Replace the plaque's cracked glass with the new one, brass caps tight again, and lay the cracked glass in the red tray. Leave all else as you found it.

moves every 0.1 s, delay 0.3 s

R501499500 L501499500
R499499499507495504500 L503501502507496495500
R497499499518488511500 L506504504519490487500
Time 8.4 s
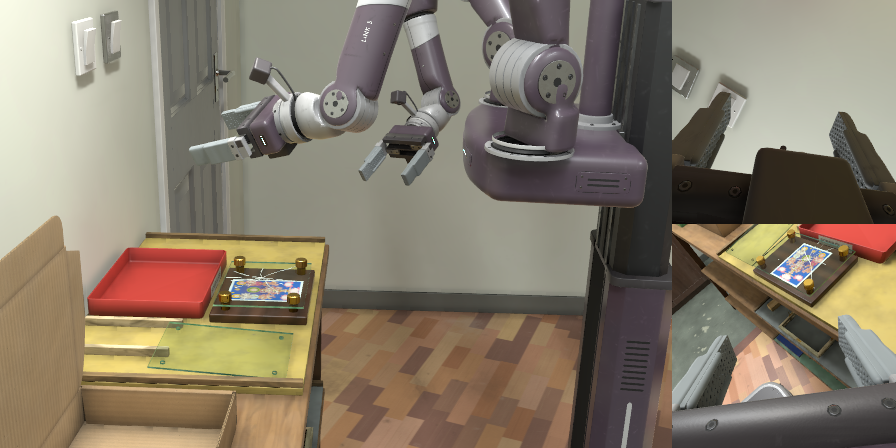C519 R523609644447550432426510566094e543513698 L453569555415529543466531411094e533491540

R495499498526483516500 L508507507527485481500
R493499498529479518500 L510509509530483478500
R491498498530476518500 L511510511531482477500
R490497498532473519500 L512511513532480477500
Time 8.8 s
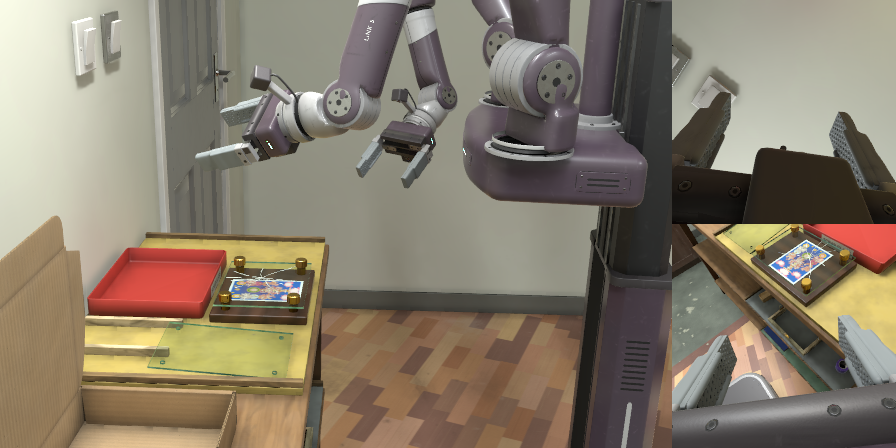C519 R522608644449556435418491557094e542510694 L455570556414532541479551416094e533490541

R489497498533471520500 L514512514533479477500
R487497498533469520500 L514512514534478477500
R486496498533467520500 L514512515535476477500
R486495498533466519500 L514512515534475477500
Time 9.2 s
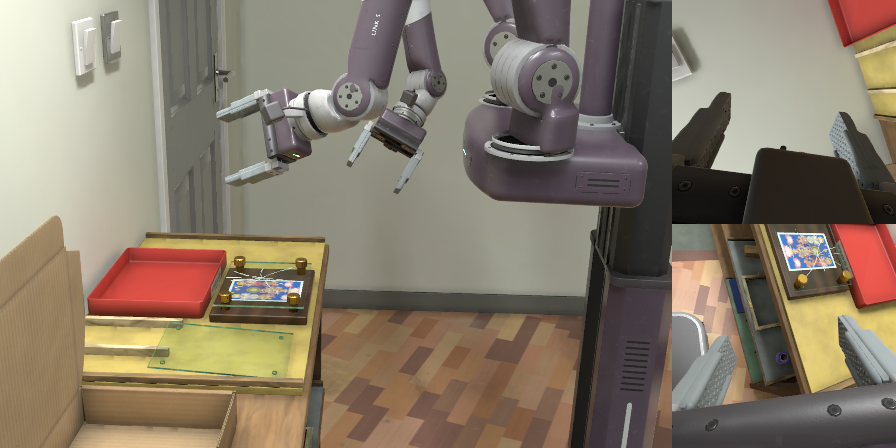C519 R517608643453570446414450511094e540500680 L459575562416542534522584450094e534487545

R486495498534465519500 L514512515534474477500
R486495498534464518500 L514512514533472478500
R486495498533464515500 L515512514533471478500
R486495499532465513500 L515512515532470479500
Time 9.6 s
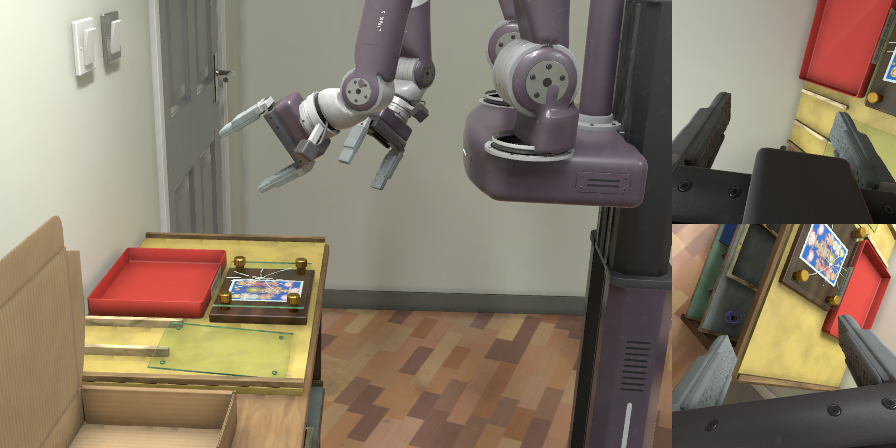C519 R511606642454578458437438453094e543492664 L464580567420552530555584503094e534485551

R486494499531468510500e513496480 L514513515530469479500
R485494500530474507500e508496481 L514513515527469480500
R485495500524486502500e506498483 L514512514522472481500
R486495500515499498500e506500485 L515513514516475481500
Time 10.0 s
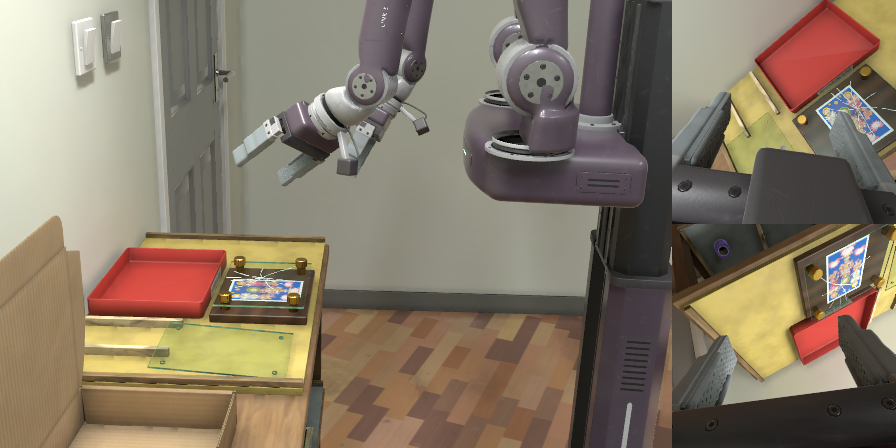C519 R504604640452584476496471405094e551489653 L470586575427564525559541570094e534484557

R488494497507504496500e502500490 L516512514508484481500
R490494495503502493500e492497494 L517512514499496482500e501497506
R490495496501500491500e493496497 L516512513495503482500e497499509
R491497497501500491500e487498498 L515512512494505482500e498499505
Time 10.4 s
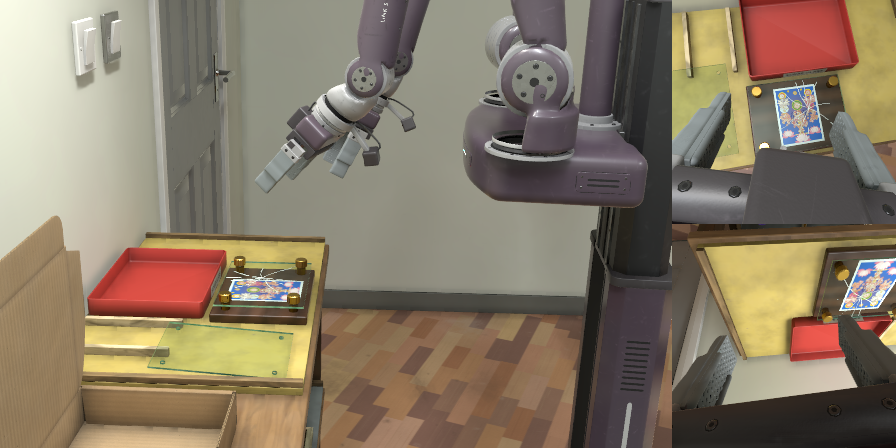C519 R497602640454588494511499401094e554488645 L476592581439577518531503595094e534483563

R492497497501500491500 L513510511493505483500
R494497497501500491500 L512508508493504484500
R496497498500500494500 L509505506495503489500
L505501503
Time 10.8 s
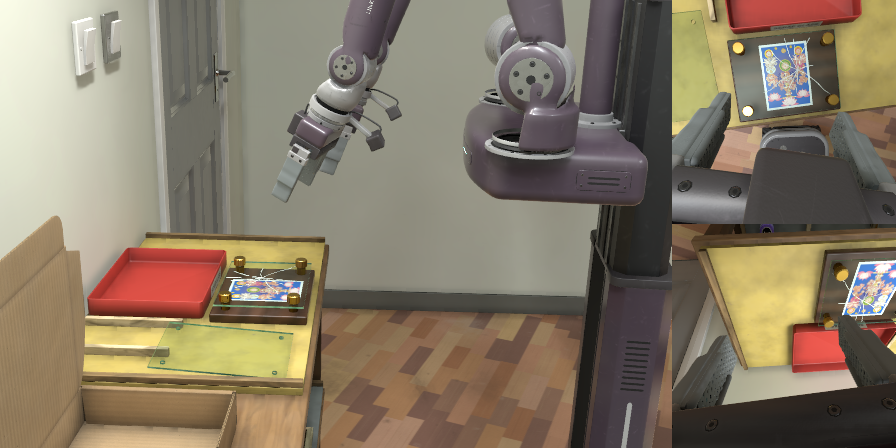C519 R493600638465594497510500401094e551487644 L482598587462591514534500594094e533483567

L503499501
R502499500500500500500
hold
hold
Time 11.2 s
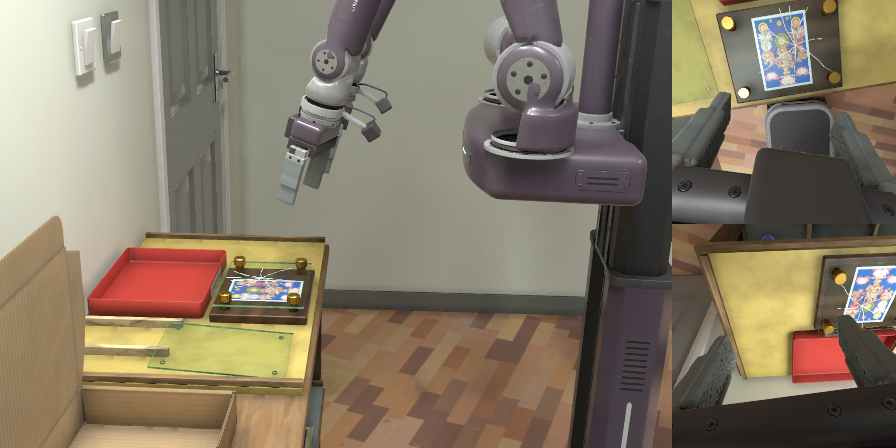C519 R491600637473596497511500401094e547487643 L485600589474596510537500593094e531484570

B498504506
B494514520
B490524533
L502499494501500500500 B488526536
